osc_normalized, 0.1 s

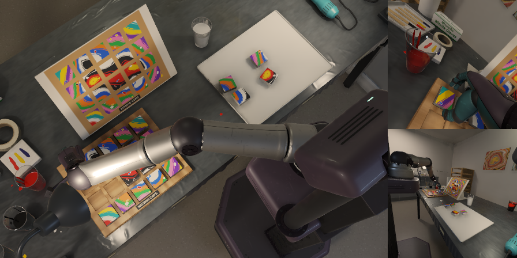R 453 625 49, 0 0 -100, 99 12 0, 58, tips 15 10 124, 24 83 125, 6 83 126, -10 41 65, -22 40 59. Base. Camera -64 463 1448, 29 -17 -94, -51 -86 0

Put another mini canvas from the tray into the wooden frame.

[0.005, -0.111, 0.024, -0.001, 0.000, -0.085, -0.21, 0.000, 0.000, 0.000, 0.000, 0.000, 0.000, 0.000, 0.000, 0.000, 0.000, -0.008, 0.002, 0.000, 0.000, 0.000, 0.000, 0.000, 0.000]
